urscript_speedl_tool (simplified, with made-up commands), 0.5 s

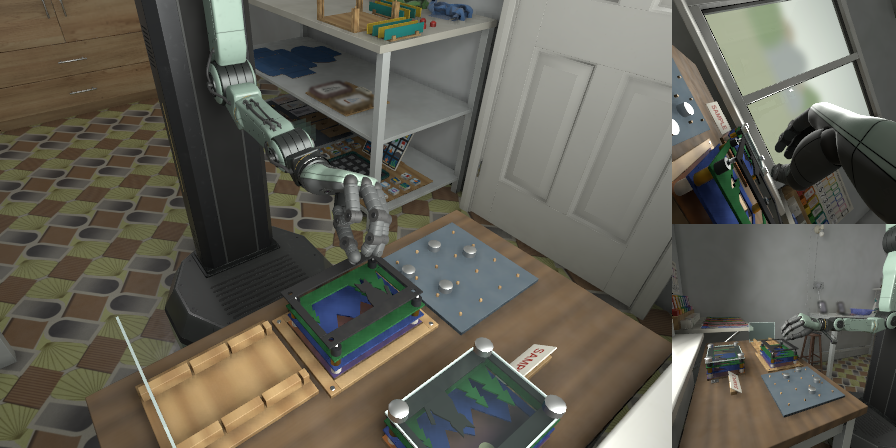R 45 453 525, 14 54 -83, 64 -69 -35, 20, tips 19 37 149, 30 75 150, 8 75 150, -13 48 80. Base. Camera 1304, 0 61 79, 100 -1 0

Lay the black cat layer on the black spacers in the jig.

speedl(in_tool([0.010, 0.005, 0.000, 0.26, 0.14, -0.37]), a=5)
rq_move(212)
set_thumb([0.000, 0.000, 0.000])
set_index([0.000, 0.000, 0.000])
set_middle([0.000, 0.000, 0.000])
set_ring([0.000, 0.000, 0.000])
set_base([0.000, 0.000, 0.000])
